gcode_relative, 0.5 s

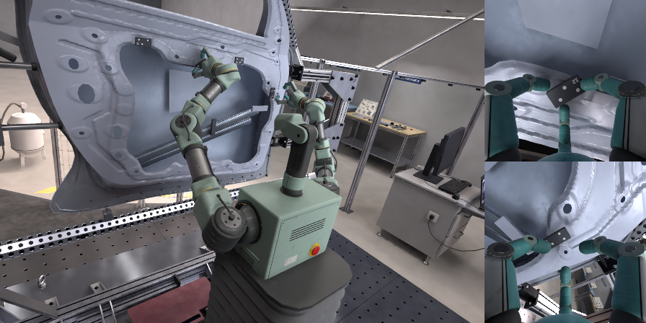R 631 -503 1538, 100 0 7, -4 -87 50, 47, tips 0 -32 132, 27 15 132, -27 16 132. L 694 -48 1641, 100 -10 1, 8 75 -66, 49, tips 0 34 134, 28 -17 134, -26 -17 133. Base. Camera -467 632 1775, 70 -60 -38, -59 -79 15

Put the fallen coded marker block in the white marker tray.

T1 G91 G1 X-0.4 Y0.5 Z0.3 A0.0 B0.0 C0.0 S47.5
T2 G91 G1 X-0.2 Y5.3 Z1.1 A1.1 B0.3 C2.1 S49.8
T2 M100 (middle) -0.9 0.0 -0.1
